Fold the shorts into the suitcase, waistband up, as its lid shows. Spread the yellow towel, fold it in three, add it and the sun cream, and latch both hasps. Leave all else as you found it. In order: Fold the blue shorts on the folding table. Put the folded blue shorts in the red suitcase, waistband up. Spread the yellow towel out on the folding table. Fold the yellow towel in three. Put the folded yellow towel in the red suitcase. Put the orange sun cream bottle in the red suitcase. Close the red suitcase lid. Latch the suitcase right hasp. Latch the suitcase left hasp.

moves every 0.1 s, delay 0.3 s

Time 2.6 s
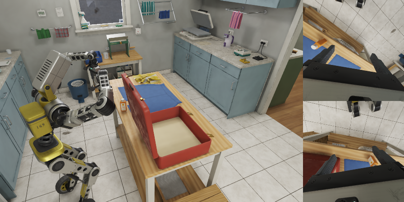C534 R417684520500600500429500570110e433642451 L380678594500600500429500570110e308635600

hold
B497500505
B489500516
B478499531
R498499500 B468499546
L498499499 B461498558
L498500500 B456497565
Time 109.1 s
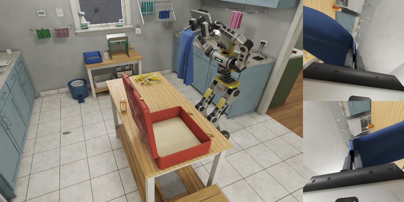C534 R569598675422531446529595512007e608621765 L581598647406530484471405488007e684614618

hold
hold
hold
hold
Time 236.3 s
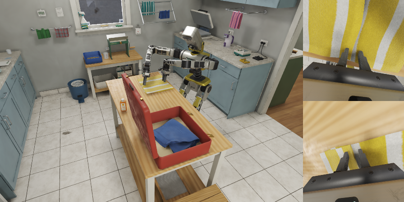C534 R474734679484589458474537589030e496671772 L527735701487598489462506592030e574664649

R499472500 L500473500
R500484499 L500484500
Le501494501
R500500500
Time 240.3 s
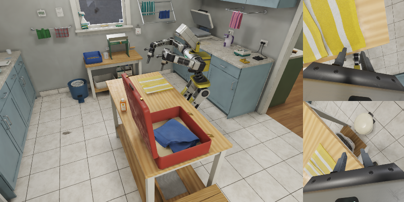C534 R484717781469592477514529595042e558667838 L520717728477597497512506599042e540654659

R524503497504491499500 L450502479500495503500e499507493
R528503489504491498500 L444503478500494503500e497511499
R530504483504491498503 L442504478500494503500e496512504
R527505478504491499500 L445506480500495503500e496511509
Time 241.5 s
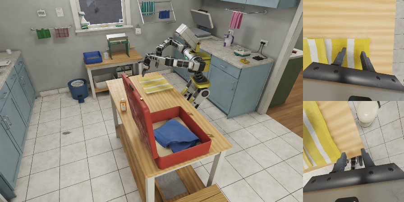C534 R510723760482597485476510597045e551665833 L468723708468594490487506599045e537665663

R507510470502494499500 L490509516500497502500
R505509472502494499500 L492508515500497502500
R504508476502495499500 L494508513500497502500
R502504486 L496505507
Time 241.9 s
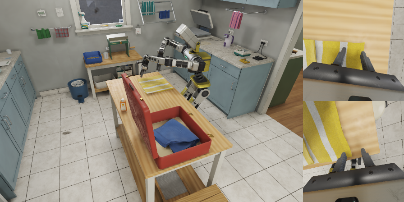C534 R514727745485598488466506594045e539662821 L463727714466593488482505598045e537671675

R501501496 L499501502
L500499500
R500500500
R500502500 L500502500
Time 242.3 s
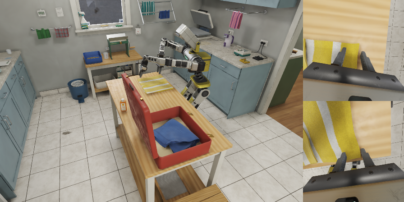C534 R515730739486598489462505593045e534662815 L461730718465593487479505598045e538673681

R501513500e498503498 L500513500
R501524501e497507498 L500523500
R501523501 L500522501
R501515500 L500514501
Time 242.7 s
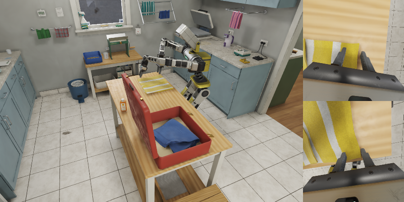C534 R515731739486598489462505593045e534662815 L462730718464593487479505598045e538673681

R500508500 L500508501
R500506500 L500505500
R500504500 L500504500
R500503500500500500493 L501503499500500500494
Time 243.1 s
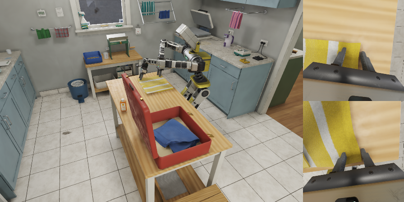C534 R515739739486598489462505592045e533666814 L461739718464593487479505598045e539679683

R501503499 L501503498
R501503498501500500492 L501503498500500499492
R501503497 L501503497
R501503497500500500493 L502503497501500500493
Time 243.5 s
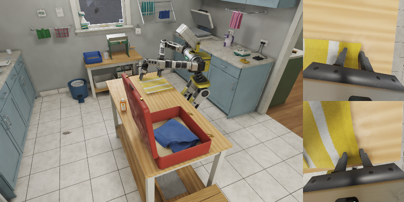C534 R515740739486598488462505592038e533666814 L462739718464592487479505598039e539679683

R502503496 L502503496
R502503496500500499492 L501503496500500499492
R502503497 L501503496
R502503497501500500494 L502504496500499499494
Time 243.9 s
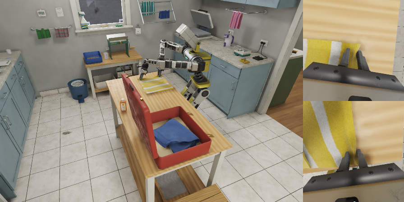C534 R516740737485598488462505592023e532666813 L462739717464592487479505598023e538678680

R502503496 L502503495
R502504496 L502503496500500499495
R502504497 L501504495500500499495
R502504497 L501504495
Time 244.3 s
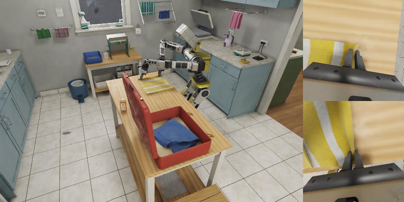C534 R516740736485598489462505593009e531666811 L463739715464592487479506598009e537678677

hold
hold
hold
R501497497 L501497496501500500500e498493492
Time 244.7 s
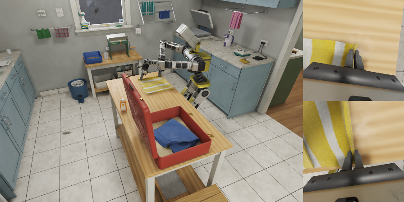C534 R517740735485598489462505593009e530666810 L463739714464592487479505598005e537677675

R501490494e499497498 L501490494502500500500e498488486
R501486492500500500495e498492494 L502485492502500500500e499487485
R502484493 L503484493502500500490
R503483492501500500500 L503483492503500501500
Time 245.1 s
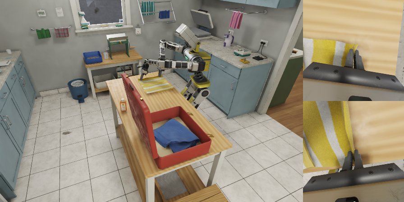C534 R517738733485598489462505593008e530665809 L463737713464593488479504598005e537674672

R504484491 L504483491503500500500
R504483489 L504482489503500500500
R505482488 L505482488503500501500
R505482487501500501500 L505481487503500501500
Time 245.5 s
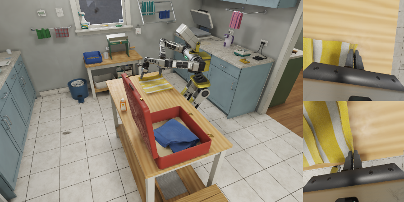C534 R518731730486598490462504593005e529661806 L465730709464593492479500598004e536669664

R505481486 L505480486504500500500
R506479486501500500500 L506479486504500500500
R507479486 L506478485504500501500
R507480484501499500500e499485483 L506479484504500501500e508486477
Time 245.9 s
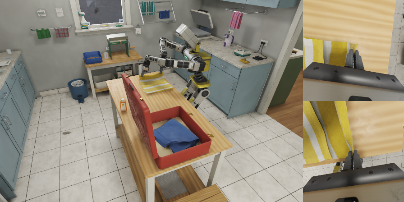C534 R520722724485598491462503593005e528656800 L467721703463593496479496598004e538664653

R507482482e499485480 L507482482504500500500
R508486479501500501500 L508485479504500500500
R509489477 L509488477504500501500
R510491475 L511491475504500501500
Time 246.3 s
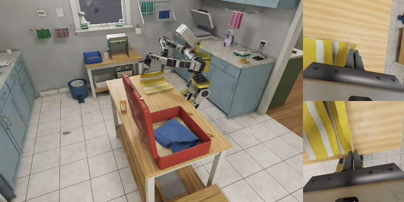C534 R524713717485599492462502592005e527650793 L470712696462592501479490597004e541659643

R510493473501500500500 L511493473504500501500
R511497473 L511497472504500500500
R511501473501500501500 L511501472504500500500
R511504474e501497470 L511505473504500501500
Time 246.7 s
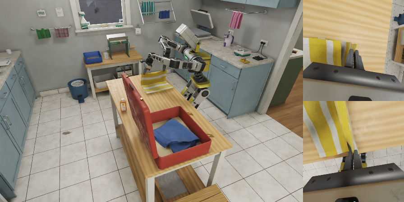C534 R528709706484599494462500593005e526647780 L475708685460591507479484596004e547658629

R511507474e502498470 L511507474504500501500
R510509475501499500500e502501471 L510509475504500500500
R509511477 L509511477504500500500
R508513480501500501500 L508514480504500501500
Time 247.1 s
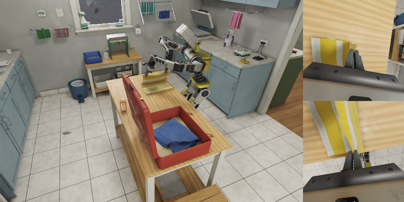C534 R533711694483598495463499593005e526646767 L480709673459590512479478595004e554660616

R507516483 L507517483504500501500
R506519485 L506520485503500501500
R505521487 L506522486503500501500e513508488
R505520488501500500500 L505521487504500501500
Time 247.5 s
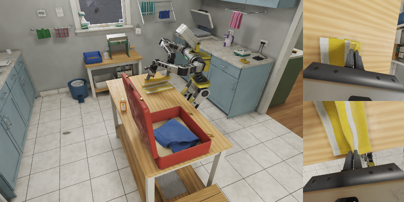C534 R537716685483598496462497593005e527648755 L483715664458589517480472594004e562665608

R505519488 L505519488504500500500
R504517488e504506484 L505518488503500500500
R504516490501500501500 L504517489503500501500
R504514490 L504515490503500501500
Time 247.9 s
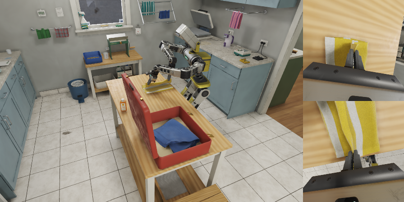C534 R539725679483598497462496593005e528653748 L486724658457588521480468593004e567669603

R504513490 L504514491
R504512492 L504512491502500500500
R504510493 L503510492
R502506495 L502506495502500501500
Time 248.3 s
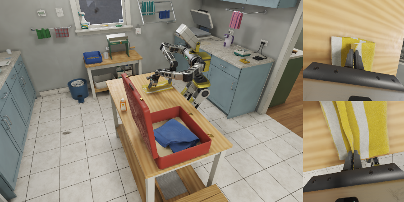C534 R541732675482598498463495593005e529656741 L488731653457587524480464591004e571673600

hold
L500500500500500500500
hold
hold
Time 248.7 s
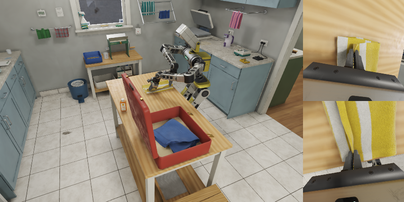C534 R542735673482598498462495593005e530658739 L489734651456586527481462591004e573675599

hold
R501500498501500500510 L501500498500500500510
R502500495501500500518 L502500495500500500518
R503500491 L504501491
R505501489500500500504 L505501489501500500504
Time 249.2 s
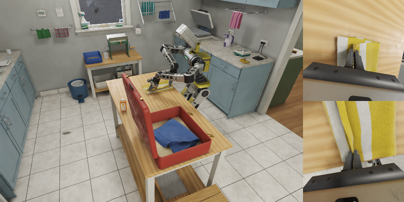C534 R542735673482598498463495593006e530658739 L489734651456586526481463591004e573675599

R506501487 L505501487
R506501486 L505501486
R505500486 L505500487
R505498488 L505498488
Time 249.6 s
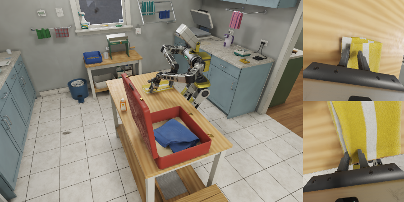C534 R543735669482598499463494593027e533660734 L490734647456586526481462591026e577675597

R503492492 L504492491
R501486497 L503486494
R500482499 L502483496
R500482499e502488502 L503482495
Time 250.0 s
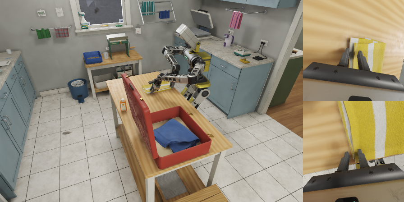C534 R546734663482598499463494593027e535661730 L493734641456586526480462591026e581675595

R500483500 L503483495499500499500
R500485501 L503485496
R499492501 L502492498499499499500
L500497499
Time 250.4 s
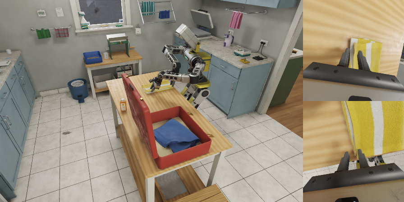C534 R546727662482598499463495593027e536656731 L494726639456586526480462591026e583673594

R500500500
hold
R499499502499500500504 L501500500500500500504
R495494510499500499500 L506496500499500499500
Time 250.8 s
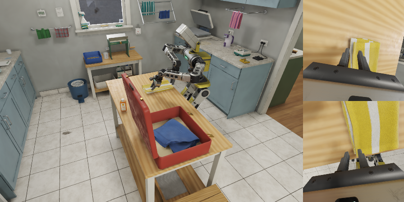C534 R546724663482598499463495593027e536655731 L494723638457587525479464591026e583672594

R490489519499500499500 L512492500498500497503
R483488530499500499500 L519490502497499496500e509493497
R477489538499500499505 L526491504496499496503e512493496
R474490543498500498500 L533492507496499496500e514495496
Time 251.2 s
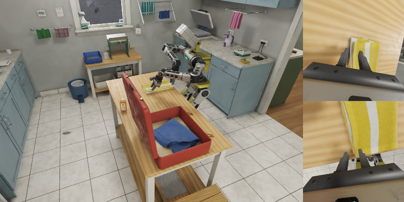C534 R544722666483598497463496593031e533654737 L496722638458588524479465591033e585672593

R473491543498500498503 L536493509496499495500e516496495
R473494537 L536496511496498495500e512498497
R473497529499500499500 L535497512496498494505e507497499
R471500522499500498500 L533499515495499494500
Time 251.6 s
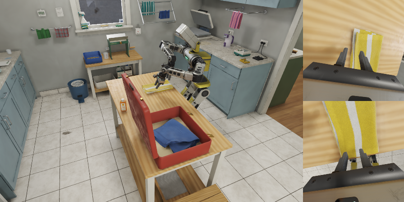C534 R534717683485599494462499593039e525651758 L509718640463591518475472593036e591669591

R466501516499500498505 L531500519495499494503
R461501511498500499500e497508516 L530501524496499494500
R458501507498500499503e498507511 L529501528496499494500
R458502504498500498500e498508504 L525502530495498494500
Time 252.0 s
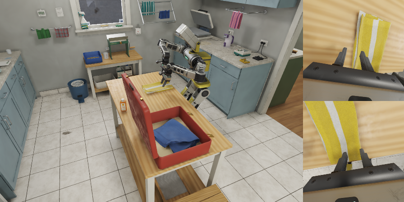C534 R521716695487599492462502593044e523654771 L524717647470595511471480594044e592668591

R461502500498500498500 L520502530495498494505
R467502496498500499500 L513502528495499494500
R473503493498500499505 L507502525495499494503
R477504491498500499500 L502503523496498494500e467488523
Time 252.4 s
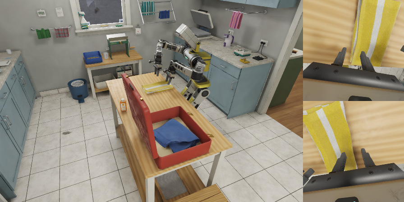C534 R503717697490599489462506592047e522657773 L536718659478598503467490594049e581664595

R480504490498500499503 L498505521496498494500
R483505489498500499500 L495505521496499495500
R484507488498500499500 L494506521496499495505
R486508488 L494506521496499495500
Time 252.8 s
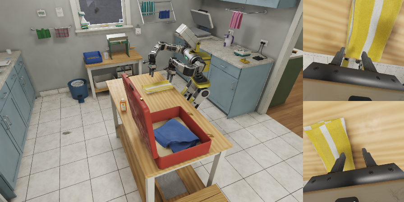C534 R492718695492599487462509592052e521661770 L538718669486599496465499594052e570660603

R489507487499500499505 L494506520497499496503
R491507487498500499500 L494507520497499496500
R492507487498500499503 L494507519497499496500
R494507487 L494505517497499497500
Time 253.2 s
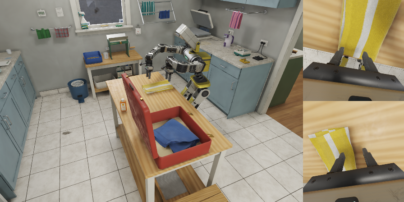C534 R485721690494599485463512592055e521665762 L536721678494599489464508593057e557658614

R496505488499500500500 L495504514498499498500
R498503493 L497503508
L499501503500500500503
L500500500
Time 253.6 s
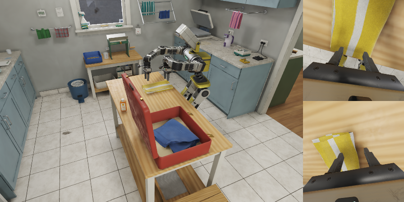C534 R481724683496598482463515592063e523669753 L533724687501599484463515592060e548659627

hold
hold
hold
R500500501 L499500501
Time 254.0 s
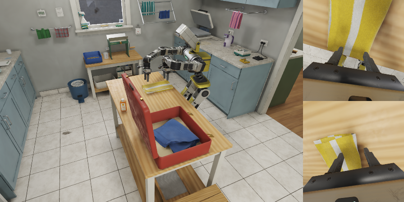C534 R481725682496598482463515591063e523670752 L533724688501599484463516591063e547659628

B500500502
R499500502 L500500501500501500500 B500500505
R499500503500501500500 L500500501 B500500507
R499500504 L499500503500501500500 B500500509
R498500506500502500500e499496506 L498500504500501500500 B500500511
R497500508 L498500505500502500500 B500500513
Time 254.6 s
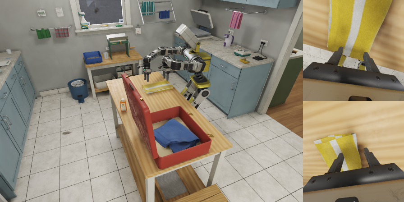C534 R481725681496598482462515591063e522670752 L533724688501599484462516591063e548659627

R497499510500502500500 L498500506500502500500 B500500515
R497500512500503500500 L497500507500502500500e497497506 B500500517
R496500513500503500500 L497500508500503500500e496497509 B500500519
R495500515500503500500 L496500509500504500500e495499510 B500500520
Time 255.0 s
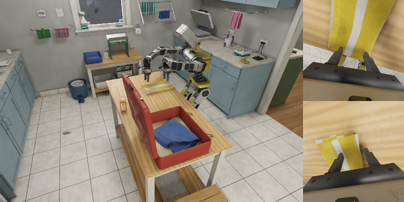C534 R482725680496598482461515591063e520668752 L533724687501599484461516591063e550659627

R495500516500503500500 L496500510500504500500 B500500521
R495500518500504500500 L496500511500503500500 B500500522
R495500519500504500500 L496500511500504500500 B500500522
R494500520500504500500 L495500512500504500500 B500500522
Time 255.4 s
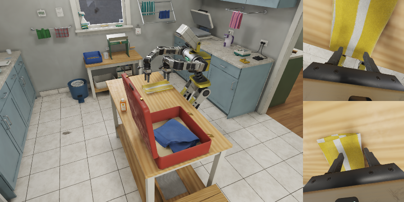C534 R482725678496598481460516590063e516668752 L533724686501599483460516590063e554659627

R494500520500504500500 L495500513500504500500 B500500523
R494500520500504499500 L495500512500504500500 B500500524
R494500520500504499500e498495519 L495500512500505500500 B500500523
R494500521500505500500 L494500513500505500500 B500500522
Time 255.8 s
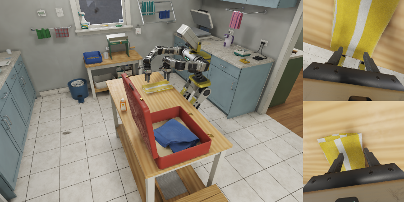C534 R482725677496598481459516590063e512668754 L534724685502599483459516590063e558659628

R494499521500505500500 L495500513500504500500 B500500521
R494500520501504500500 L495500512500504500500 B500500521
R494500519501504500500 L495500512501504500500 B500500520
R494500519500504500500 L495500512501504500500 B500500518
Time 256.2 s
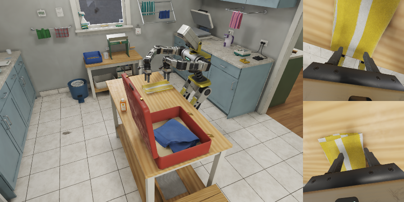C534 R483725677497598481459516590063e508666755 L534724685502599483459516590063e561659629

R494500518500504500500 L496500511500504500500 B500500516
R495500517500504500500 L496500510500504500500 B500500515
R496500515500503500500 L496500509500504500500 B500500513
R496500513500503500500 L496500508500503501500e497496508 B500500511
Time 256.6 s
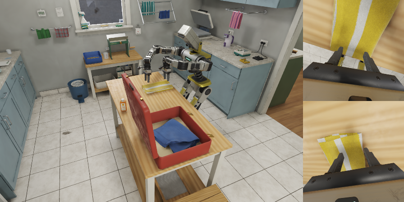C534 R482725678497598482460516590063e505666757 L534724686502599484459516590063e564660630

R496500512 L497500507500502501500 B500500509
R497500510500502500500 L498500506500502500500 B500500506
R498500508500502500500 L498500505 B500500504
R498500506 L499500505500501500500
